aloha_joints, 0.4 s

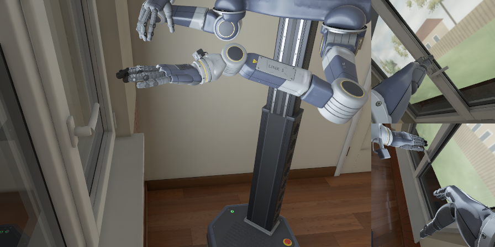R joints 66 101 -40 106 90 -107 41, 414 -270 1461, 0 0 -100, 100 0 0, 96, tips 15 -12 123, 21 106 124, 4 106 125, -13 107 122, -28 104 102. L joints 16 80 -71 79 26 -42 48, 679 -68 1380, 58 -31 -75, -66 36 -66, 30, tips 56 -104 75, 27 -143 97, 5 -154 102, -17 -145 98, -39 -121 88. Torso joints 812. Camera 1149 427 1730, -66 -53 -52, -63 78 0
[0.274, 1.395, -1.238, 1.378, 0.453, -0.729, 0.845, 0.31, 0.056, -0.104, 0.075, 0.027, -0.143, 0.097, 0.005, -0.154, 0.102, -0.017, -0.145, 0.098, -0.039, -0.121, 0.088, 1.158, 1.770, -0.695, 1.848, 1.573, -1.870, 0.715, 1.00, 0.015, -0.012, 0.123, 0.021, 0.106, 0.124, 0.004, 0.106, 0.125, -0.013, 0.107, 0.122, -0.028, 0.104, 0.102, 0.812]

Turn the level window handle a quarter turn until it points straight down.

[0.180, 1.287, -1.222, 1.144, 0.257, -0.374, 0.837, 0.31, 0.056, -0.104, 0.074, 0.027, -0.143, 0.097, 0.004, -0.154, 0.102, -0.017, -0.145, 0.098, -0.040, -0.123, 0.085, 1.158, 1.773, -0.692, 1.845, 1.576, -1.873, 0.715, 1.00, 0.015, -0.012, 0.123, 0.021, 0.106, 0.124, 0.004, 0.106, 0.125, -0.013, 0.107, 0.122, -0.028, 0.104, 0.102, 0.811]
